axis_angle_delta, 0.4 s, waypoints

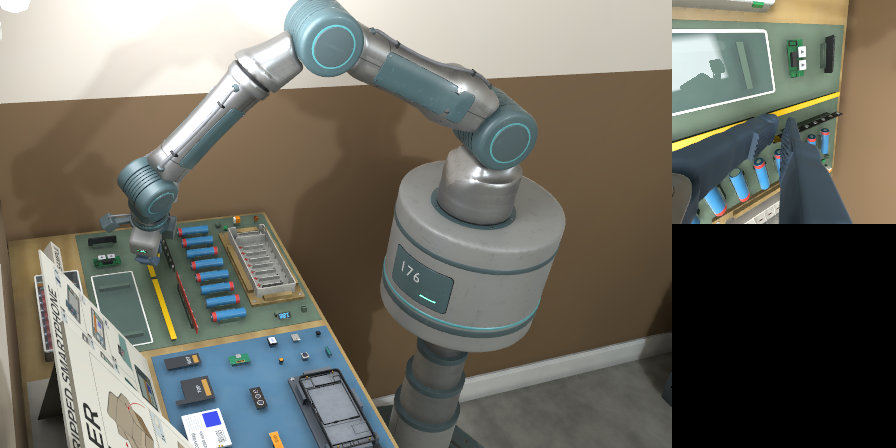R 550 -361 65, -27 -39 -88, -66 -59 46, 9. Base. Camera 1198 658 958, -63 -55 -55, -71 69 13

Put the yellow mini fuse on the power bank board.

position: 5.8 -7.3 -0.7; rotation: -0.01 -0.02 1.00 19.8; gripper: 0.7
base: 0.0 0.0 0.0
